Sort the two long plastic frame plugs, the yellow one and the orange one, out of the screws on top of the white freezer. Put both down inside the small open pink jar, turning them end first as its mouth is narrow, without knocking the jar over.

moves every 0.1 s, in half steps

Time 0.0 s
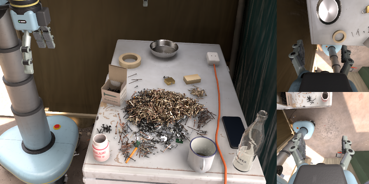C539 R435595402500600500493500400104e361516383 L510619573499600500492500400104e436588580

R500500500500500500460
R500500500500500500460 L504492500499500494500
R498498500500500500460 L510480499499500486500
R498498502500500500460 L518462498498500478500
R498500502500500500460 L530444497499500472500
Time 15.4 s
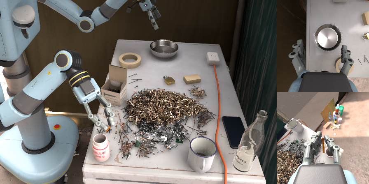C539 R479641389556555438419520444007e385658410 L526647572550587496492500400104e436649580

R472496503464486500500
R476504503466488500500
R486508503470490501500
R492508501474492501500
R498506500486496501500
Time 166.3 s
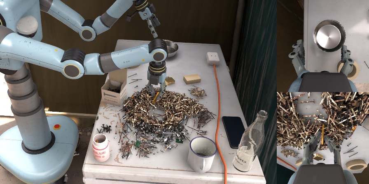C539 R522680468505599509405502532014e441640465 L526658572550587496492500400104e437661580

hold
hold
hold
hold
hold
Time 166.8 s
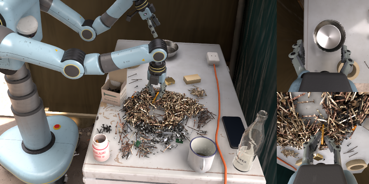C539 R522680468505599509405502532014e441640465 L526658572550587496492500400104e437661580

hold
hold
hold
hold
hold
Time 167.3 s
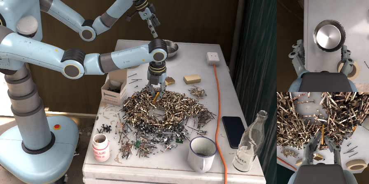C539 R522680468505599509405502532014e441640465 L526658572550587496492500400104e437661580

hold
hold
hold
hold
hold
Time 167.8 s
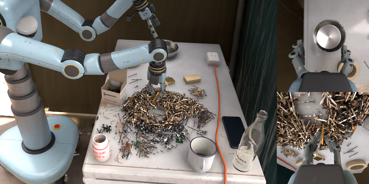C539 R522680468505599509405502532014e441640465 L526658572550587496492500400104e437661580

hold
hold
hold
hold
hold
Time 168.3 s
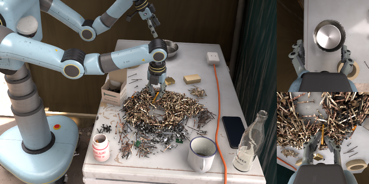C539 R522680468505599509405502532014e441640465 L526658572550587496492500400104e437661580

hold
hold
hold
hold
hold
